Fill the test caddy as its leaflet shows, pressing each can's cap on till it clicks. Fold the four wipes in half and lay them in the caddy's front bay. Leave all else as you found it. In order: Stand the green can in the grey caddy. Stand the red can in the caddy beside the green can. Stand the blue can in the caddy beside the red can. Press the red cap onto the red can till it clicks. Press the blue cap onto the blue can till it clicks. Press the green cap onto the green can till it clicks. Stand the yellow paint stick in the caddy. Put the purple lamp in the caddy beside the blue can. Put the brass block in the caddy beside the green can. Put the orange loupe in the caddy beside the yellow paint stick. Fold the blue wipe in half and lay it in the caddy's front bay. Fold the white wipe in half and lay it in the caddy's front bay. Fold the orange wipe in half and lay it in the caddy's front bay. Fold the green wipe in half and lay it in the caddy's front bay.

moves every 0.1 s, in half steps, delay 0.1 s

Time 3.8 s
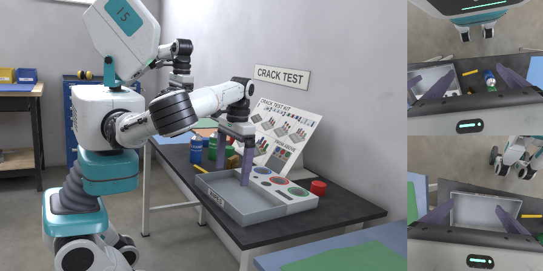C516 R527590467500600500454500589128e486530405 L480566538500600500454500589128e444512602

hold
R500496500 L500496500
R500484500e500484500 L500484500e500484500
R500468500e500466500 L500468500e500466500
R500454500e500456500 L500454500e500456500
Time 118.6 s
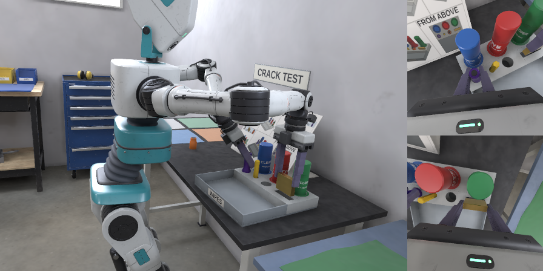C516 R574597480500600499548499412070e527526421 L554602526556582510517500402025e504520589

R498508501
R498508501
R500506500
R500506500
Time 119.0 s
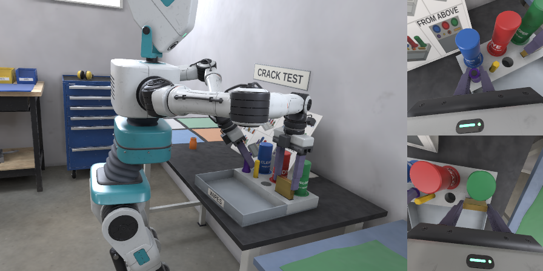C516 R574600480500600499548499412070e528527421 L554602526556582510517500402025e504520589

R500506500
R500508500
R500508500
R500508500
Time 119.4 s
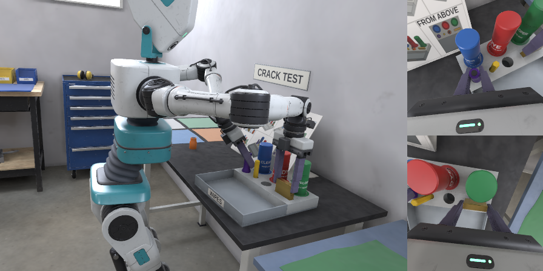C516 R574602480500600499548500412070e528528421 L554602526556582510517500402025e504520589

R498506501
R498506501
R500506500
R500508500
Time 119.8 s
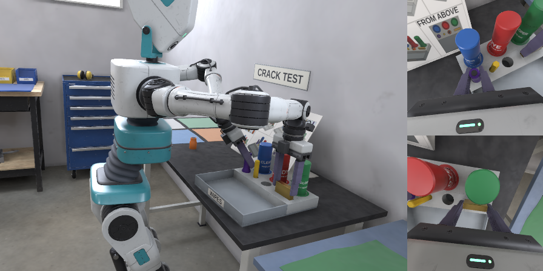C516 R574605480500600499548499412070e528528422 L554602526556582510517500402025e504520589

R500508500
R498508501
R498506501
R499504498
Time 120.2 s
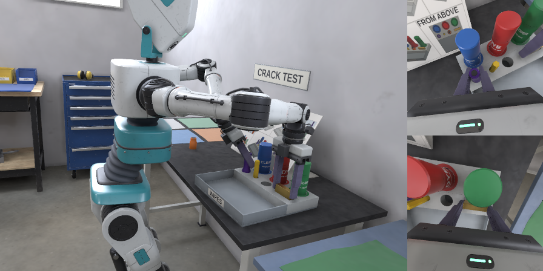C516 R574607480500600499548500412070e528529422 L554602526556582510517500402025e504520589

R500500500
R500500500
hold
hold
R500496500500500500500
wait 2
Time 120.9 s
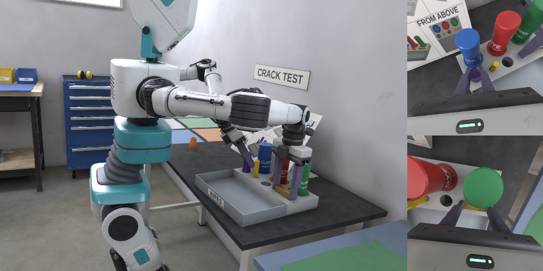C516 R574608480500600500548500412070e528529422 L554602526556582510517500402025e504520589

hold
R500500500500500500518 L501500502500498500516
hold
L500500500
hold
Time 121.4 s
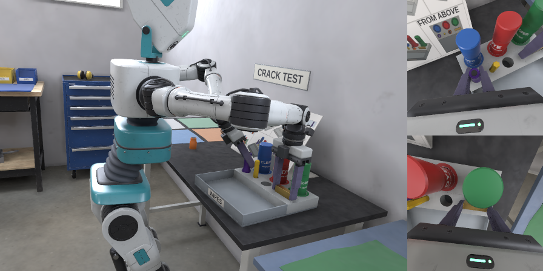C516 R574608480500600500548500412080e528529422 L554602526556582510518500402041e504520589

hold
hold
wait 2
R500498500 L500496500
R500486500 L497484500
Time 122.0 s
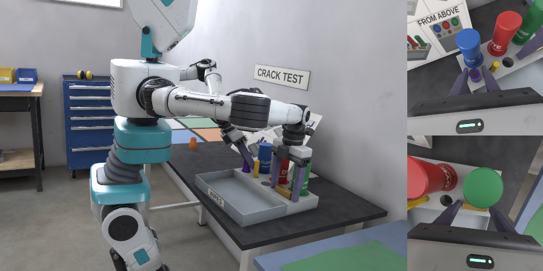C516 R574608480500600500548500412088e528529422 L554602526556582510518500402041e504520589

R500472500499500498500 L492466499
R498454501 L489448499
R497440502500498500497 L484434500
R488434507500492500500 L482428504
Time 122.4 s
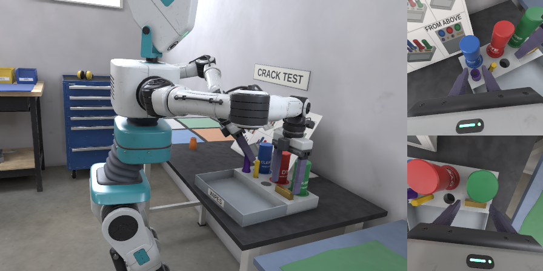C516 R574598480500600500549499413088e527527421 L551591526556582510518500402041e503514591

R478434515500488500500 L480432513501502502500
R468436520498482501494 L474450535501502507500
R461440528500476503500 L472468558500504510503
R458448533501474502493 L470480572499504511500
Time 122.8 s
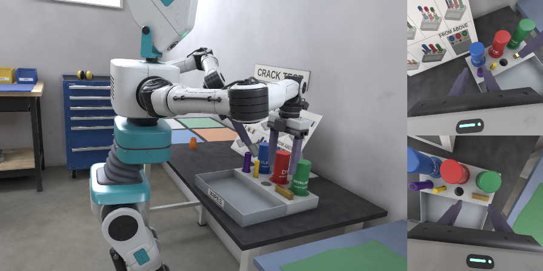C516 R567584484500600500560500420078e527523421 L546580533553584509516501401041e500508600

R458454538500474500500e504474512 L469486578499504511500
R459464545502476499497 L469488580500504513500e466490583
R460474552504478499496 L469488580500504513500
R461486561507478499500 L468486579500504513500
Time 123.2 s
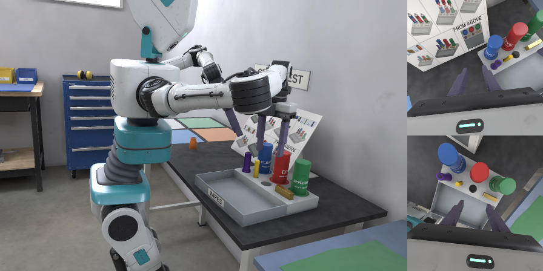C516 R558576494502600501574500433067e528519424 L539576551546589506512500401044e492506619

R465494568507478499500 L468488579500504513503
R464498571506478498500 L468488579500504513500
R463500572508480497496 L468488579500504513500
R463500570509480498500 L468486579500504513500
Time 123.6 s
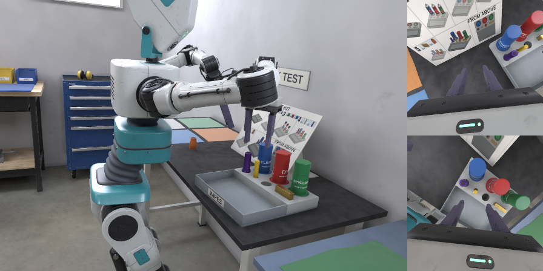C516 R550575510503600507584501446063e533516432 L532573568538592504509501400047e481508636

R464500571509478498500e520486538 L469486580500504513500
R464500571508478497500 L469486580500504513500
R464500571508480497497 L468486579500504513503
R463500572509480498500 L468492579500502513500e435510544
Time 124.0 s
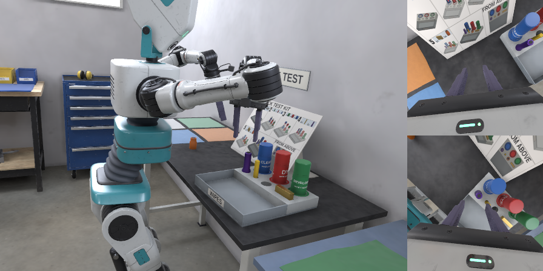C516 R542575525504599513592502460060e538513442 L525570586530595502505500400047e467511649

R463500572509478498500 L469496580499498511500
R464500571508478497500 L472500583500494510500
R464500571508480497496 L473506582499494508500
R463498570509480498500e510488558 L473508582499492508500
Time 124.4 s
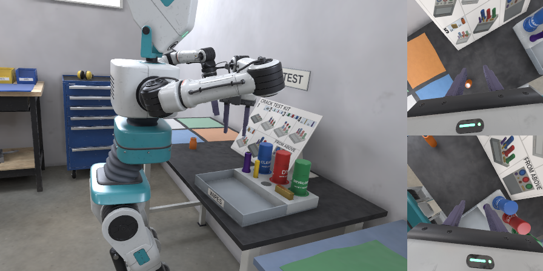C516 R533575541503598518597501476056e542512454 L518570604523597501508499400050e452516657

R463498572509478498500 L474508584499492508500
R463500572508478497500 L473508582500492510500
R463504570508480497500 L473510582502492509500
R463506570507482499500 L474508584501492507500
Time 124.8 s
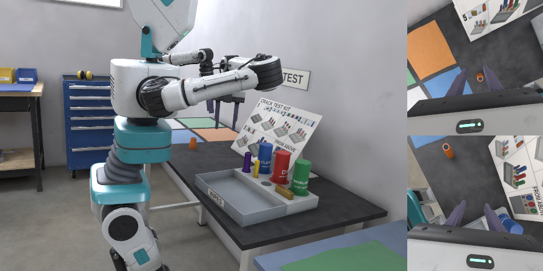C516 R525575557502597524600500492056e544510468 L512572622516599502514499401050e440521662

R463510570507482499497 L473508582499490508500
R463512570507482499500 L473508582499490508500
R465516568506482501500 L473508582501492507500e461508502
R463516570506482501500 L473508582501492507500
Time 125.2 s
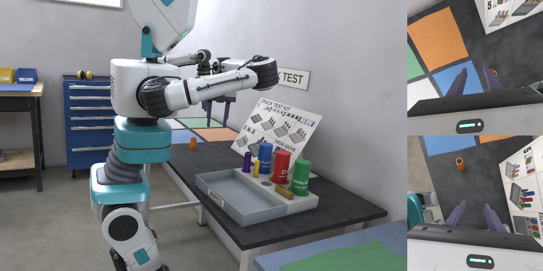C516 R517578572498596528600500506053e544513483 L506574641510599501520499402050e430524663

R462516568506482501500e489506564 L473508582501492507500
R462516568506484501500 L474508584499492508500
R465516568506484501500 L475508581499492508500
R465516568506482501500 L477508571501494507500
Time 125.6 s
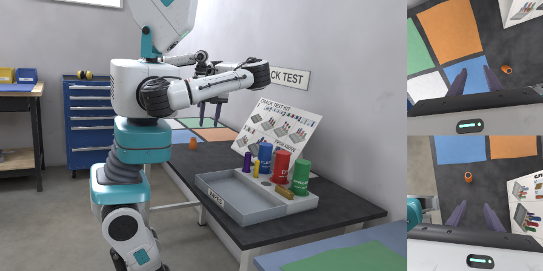C516 R508581588494595530598500519053e541515498 L500576659504600500526499403050e425527663

R465516568506482501497 L480506562502494506500
R462516568506484501500 L484504548501494504500
R464516567506484501500 L489502534501496504500
R467524562506486501500 L495502517
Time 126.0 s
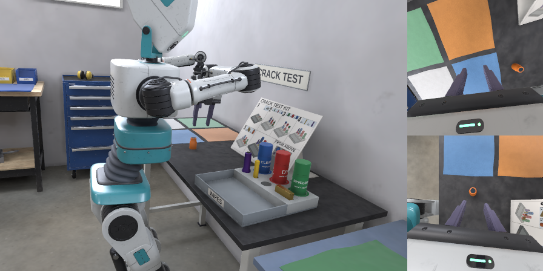C516 R500585603489594532595500532050e536520511 L496577670500600500530500405050e424527663

R472532552504488499500
R482542535503492500500 L500500500
R490548520
R496542508
